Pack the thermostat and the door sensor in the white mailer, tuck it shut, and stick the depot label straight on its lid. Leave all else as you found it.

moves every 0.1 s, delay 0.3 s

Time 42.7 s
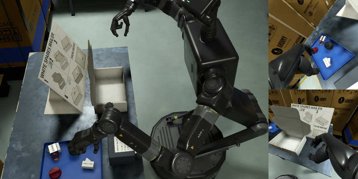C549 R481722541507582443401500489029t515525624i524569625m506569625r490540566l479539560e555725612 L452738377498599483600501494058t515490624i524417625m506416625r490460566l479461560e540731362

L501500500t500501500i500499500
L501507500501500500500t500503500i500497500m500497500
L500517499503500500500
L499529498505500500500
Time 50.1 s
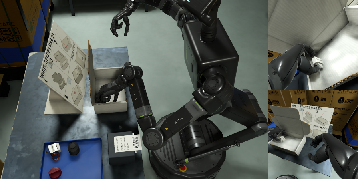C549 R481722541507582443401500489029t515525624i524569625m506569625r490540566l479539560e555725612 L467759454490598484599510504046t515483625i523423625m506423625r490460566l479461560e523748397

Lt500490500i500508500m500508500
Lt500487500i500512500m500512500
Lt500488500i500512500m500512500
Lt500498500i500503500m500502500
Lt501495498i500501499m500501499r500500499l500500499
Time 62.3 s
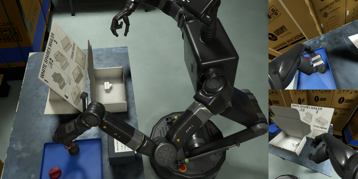C549 R481722541507582443401500489029t515525624i524569625m506569625r490540566l479539560e556725612 L434743394486598514595509530043t515482624i524424625m506423625r490457556l478458551e530736374

L538496534500511499500
L536496538500512499500
L535496539501512500500
L531496541501512500500
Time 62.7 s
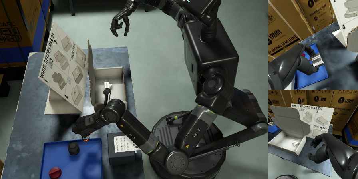C549 R481722541507582443401500489029t515525624i524569625m506569625r490540566l479539560e555725612 L452742404489598516599509514043t515482624i524424625m506423625r490457556l478458551e539740368

L527496542500512499500
L520497545500512499500
L513498546501511500500
L506498548501511500500
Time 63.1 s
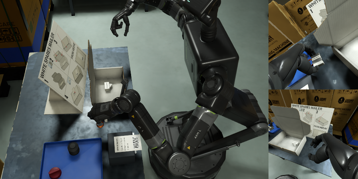C549 R481722541507582443401500489029t515525624i524569625m506569625r490540566l479539560e555725612 L466741421491598517600509497043t515482624i524424625m506423625r490457556l478458551e541743369

L502498550500512500500
L499499552500512500500
L499500549501511500500
L499506543501510500500
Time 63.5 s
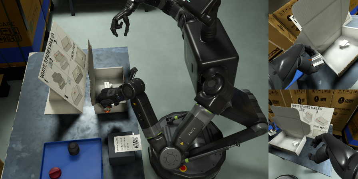C549 R481722541507582443401500489029t515525624i524569625m506569625r490540566l479539560e555725612 L471741441495598519598509480043t515482624i524424625m506423625r490457556l478458551e534745377

L500516533500508500500
L500530519
L500540507501501501500
L501540501
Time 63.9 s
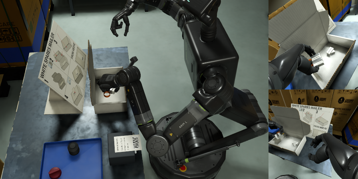C549 R481722541507582443401500489029t515525624i524569625m506569625r490540566l479539560e555725612 L470742463499598519593508464043t515482624i524424625m506423625r490457556l478458551e524745390

L501532499
L501521499
L501513499500500500500t501488498i499507499m500506499
L501505499t500496500i500502500m500502500
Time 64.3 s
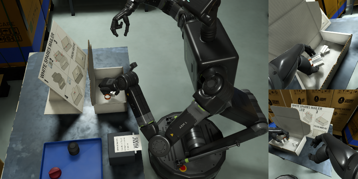C549 R481722541507582443401500489029t515525624i524569625m506569625r490540566l479539560e555725612 L470757468499598519591509461043t515482624i524424625m506423625r490457556l478458551e530753392

Lt500501500i500499500m500499500
Lt500501500i500498500m500499500
Lt500501500i500498500m500498500
Lt500502500i500498500m500498500
